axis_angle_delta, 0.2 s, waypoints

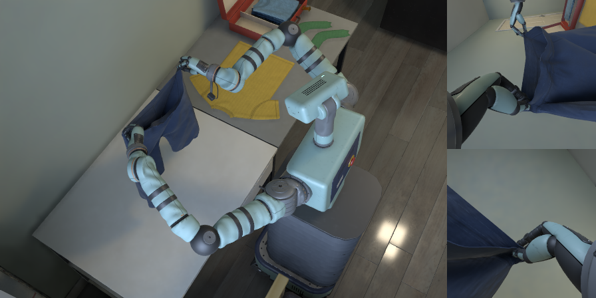R 594 15 688, 84 5 -54, 53 7 84, 0, tips 14 36 104, 19 45 106, 2 40 103. L 593 335 678, 82 -9 -56, -19 88 -43, 0, tips 12 -34 104, 18 -38 104, 3 -38 105. Base. Camera -186 842 1955, 31 -41 -86, -85 -53 -6

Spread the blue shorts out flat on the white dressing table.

right position: 0.0 -0.1 -0.2; rotation: 0.99 -0.07 0.09 1.9; thumb: 0.4 3.1 -1.8; index: -0.3 -2.5 -1.3; middle: 0.2 -0.7 -0.4
left position: 0.1 0.2 0.6; rotation: -0.62 -0.78 0.04 0.2; thumb: 0.5 -3.2 -1.9; index: -0.3 1.9 -1.2; middle: 0.1 1.1 -0.7
base: 0.1 0.0 0.0
